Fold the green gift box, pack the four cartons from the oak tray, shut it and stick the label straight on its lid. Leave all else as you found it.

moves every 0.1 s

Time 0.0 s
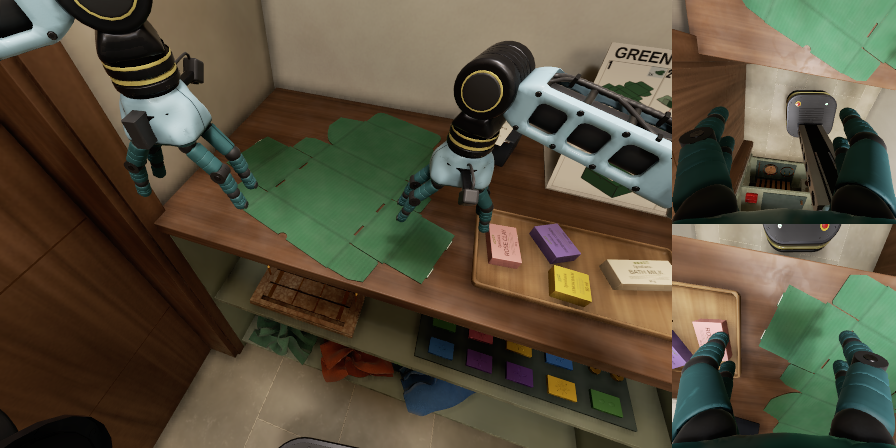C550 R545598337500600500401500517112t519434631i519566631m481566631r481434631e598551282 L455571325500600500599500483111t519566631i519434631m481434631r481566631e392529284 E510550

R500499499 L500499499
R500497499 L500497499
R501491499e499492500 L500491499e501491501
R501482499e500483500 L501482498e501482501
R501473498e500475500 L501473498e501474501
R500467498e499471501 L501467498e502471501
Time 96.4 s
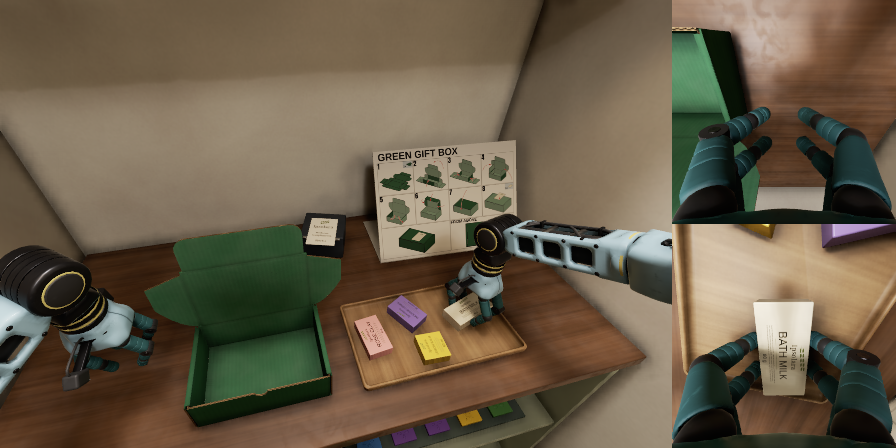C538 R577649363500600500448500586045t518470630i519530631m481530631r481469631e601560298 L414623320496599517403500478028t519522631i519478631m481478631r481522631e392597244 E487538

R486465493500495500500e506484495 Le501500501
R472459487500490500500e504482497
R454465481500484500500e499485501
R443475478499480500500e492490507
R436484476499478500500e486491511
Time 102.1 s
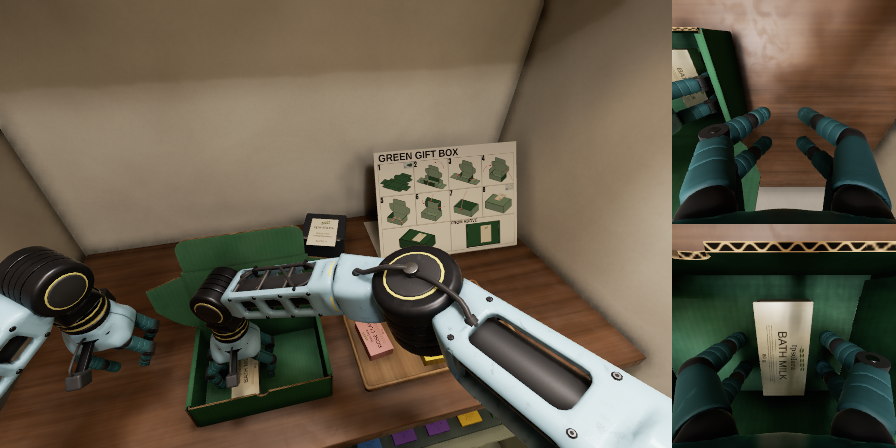C538 R457651328500600500403500476080t518451631i519547631m481547631r481452631e525569304 L415624321496599517403500478028t519522631i519478631m481478631r481522631e393597244 E487538

hold
Rr500498500
R501495499
R502478499
R503459499
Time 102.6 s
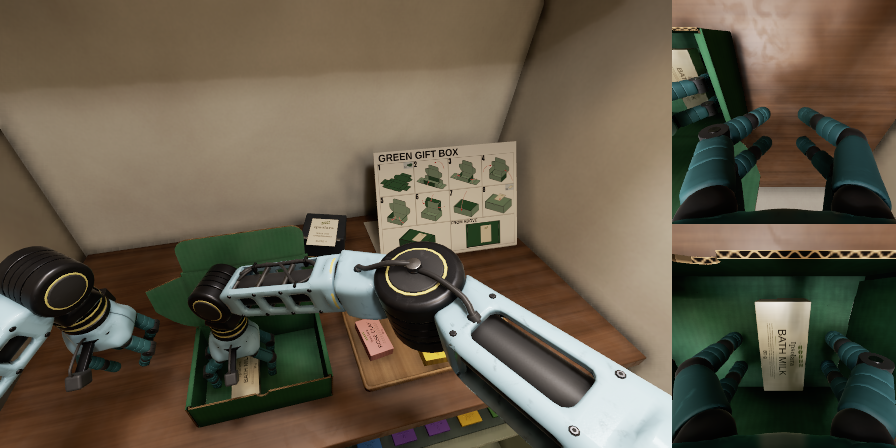C538 R457647328500600500403500476086t518449631i519551631m481551631r481449631e525568305 L415624321496599517403500478028t519522631i519478631m481478631r481522631e393597244 E487538

R508445501
R517444502e522467513 Le501500502
R533456506500499500500e535470515 Le501500502
R548472509e548477516
R560487512499499499500e554484514
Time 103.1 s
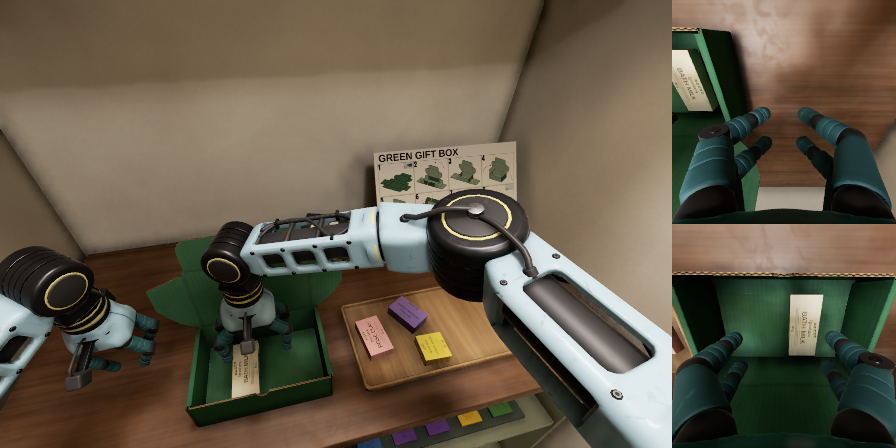C538 R468629330499600501403500476086t518449631i519551631m481551631r481449631e538555311 L415624321496599517403500478028t519522631i519478631m481478631r481522631e393597244 E487538

R564494513499499499500
R565498513
R565499512499499499500
R566500512499499499500
R566500513499498499500e555495494
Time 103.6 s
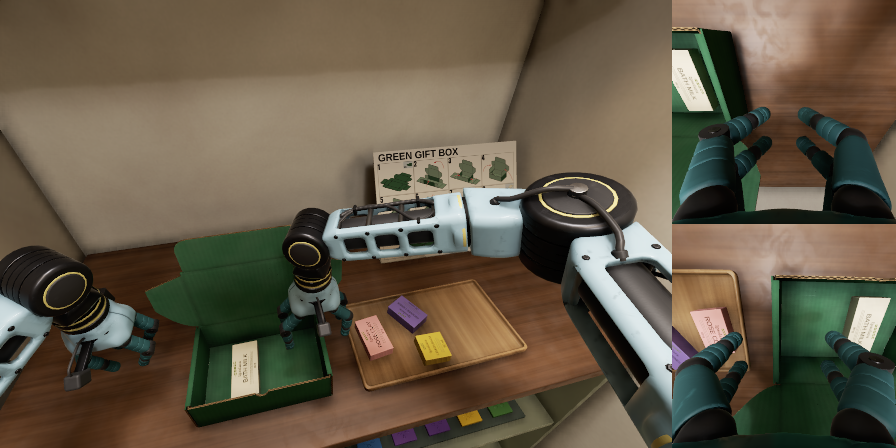C538 R494628336499600501403500474086t518449631i519551631m481551631r481449631e563552314 L415623321496599517403500478028t519522631i519478631m481478631r481522631e393597244 E487538

R566500513
R565501513500498499500
R561508511500497499500
R553514510500496499500
R536518506499495499500
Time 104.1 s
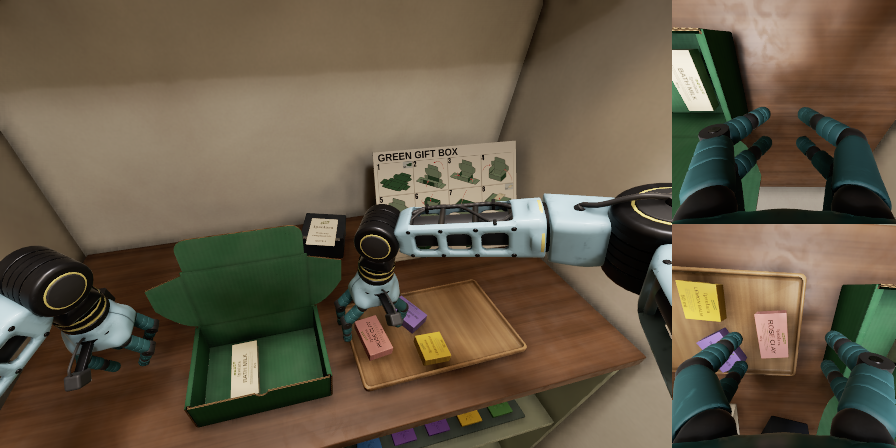C538 R519631341500600501405500470086t518449631i519551631m481551631r481449631e583552309 L415623321496598517403500478028t519522631i519478631m481478631r481522631e393597244 E487538

R519518503499496499500
R506512500500497499500
hold
hold
hold
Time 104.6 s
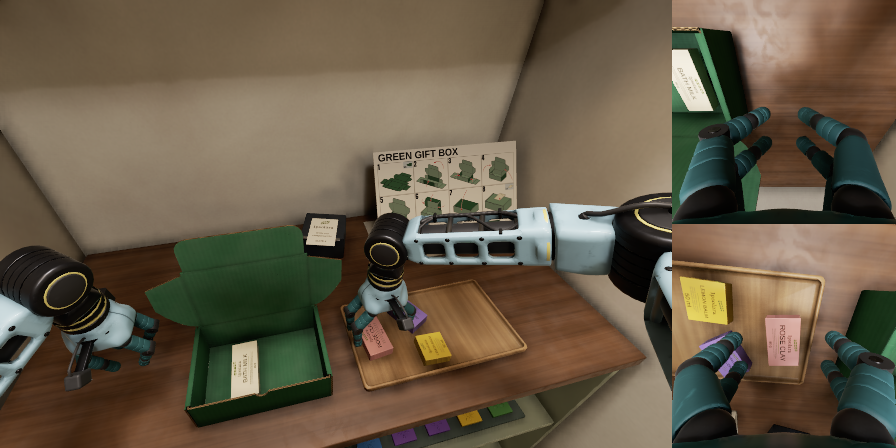C538 R522635342501600500406501466086t518449631i519551631m481551631r481449631e586554308 L415623321496599517403500478028t519522631i519478631m481478631r481522631e393597244 E487538

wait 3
L500500499
hold
hold
R501501499t500502500i500498500m500499500r500501500
R501508499t500513500i500487500m500488500r500512500e498502501
R501517499e496506502 L500499499
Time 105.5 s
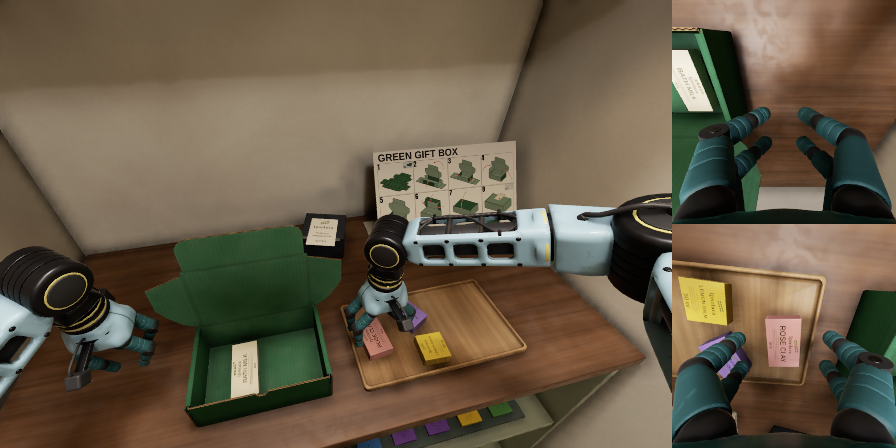C538 R522637342500600500406501466074t518456631i519545631m481546631r481454631e585554308 L415624321496599517403500478028t519522631i519478631m481478631r481522631e393597244 E487538

R501524499t500513500i500488500m500488500r500512500e494508503
R501526499t500511500i500488500m500489500r500512500e493509503
R501526499t500505500i500495500m500489500r500510500
R501525499t500505500i500495500m500495500r500505500
R501517499i500496500m500495500r500504500
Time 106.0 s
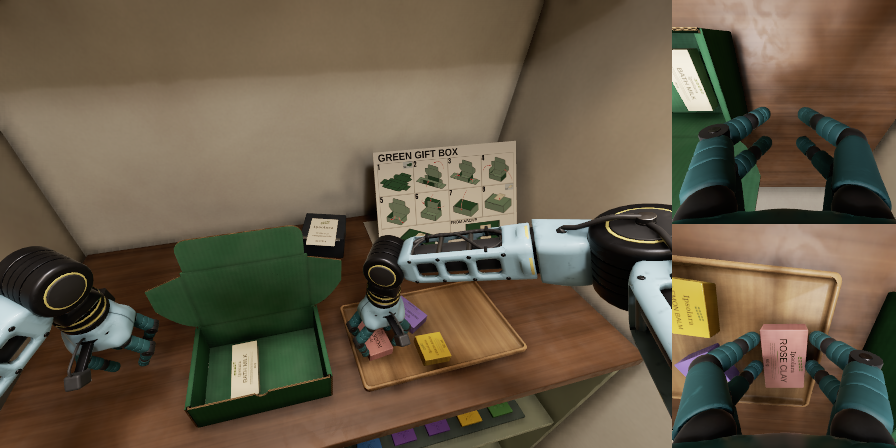C538 R522648342501600500406501466050t518468631i519534631m481533631r481467631e583558309 L415623321496598517403500478028t519522631i519478631m481478631r481522631e393597244 E487538

Rt500504499i500493499m500495499r500505499
Rt500507499i500490498m500490498r500510498
Rt500508499i500489498m500489498r500511498
Rt500509499i500488498m500488498r500512498
R501499499i500487498m500487498r500513498
R501490499t500510498i500486497m500485497r500515497
R500478499500499501500t500511498i500484497m500484497r500516497
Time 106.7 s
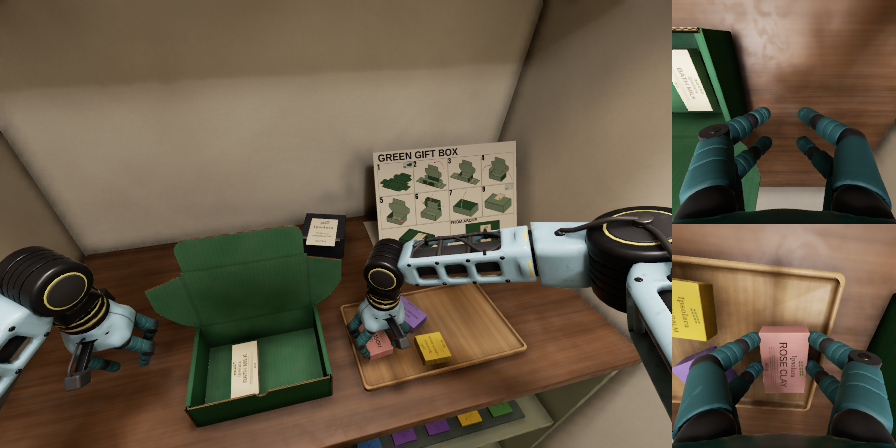C538 R522647342501600500406501466047t518469631i519532631m481532631r481469631e583559309 L415623321496599517403500478028t519522631i519478631m481478631r481522631e393597244 E487538

R500466499500494501500t500512498i500483497m500482496r500517496
R500460499500488500500i500481496m500481496r500518496
R500466498500483500500t500513497i500480495m500480495r500520495
R499476499500480500500
R499485498499478500500i500481496r500519496e499492500
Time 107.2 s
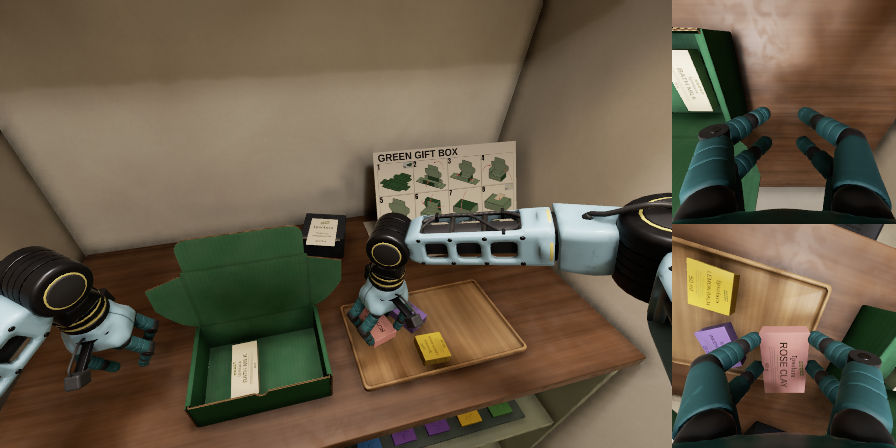C538 R522634342500600500415500448047t518469630i519532631m481532631r481469631e586554308 L414623321496599517403500478028t519522631i519478631m481478631r481522631e393597244 E487538

R500489499500477499500
R500490499500477499500t500512498m500482496r500518496
R500490498500477500500
R499490498500477500500t500511498i500482496r500517496
R498490498500477500500
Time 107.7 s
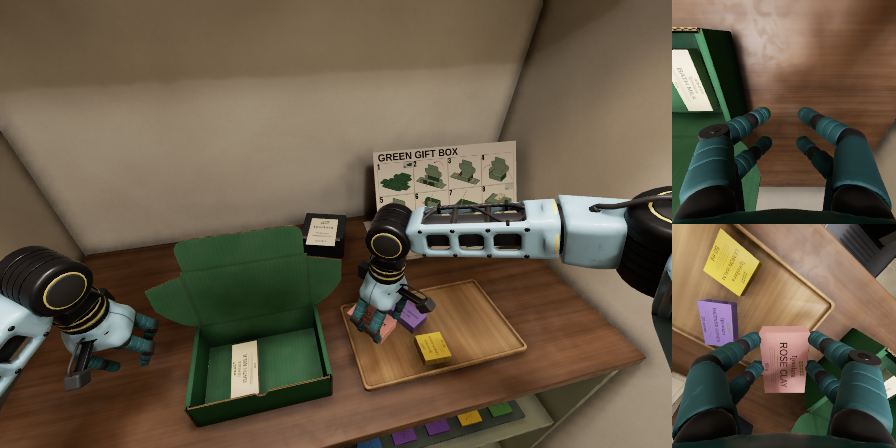C538 R522630341500600500437500422047t518469631i519532631m481532631r481469631e587551308 L415623321496598517403500478028t519522631i519478631m481478631r481522631e393597244 E487538

R495491498500478500500
R491492497500478500500
R483494495500477500500
R474495494500477500500e480497508
R464496492500477500500e470497511
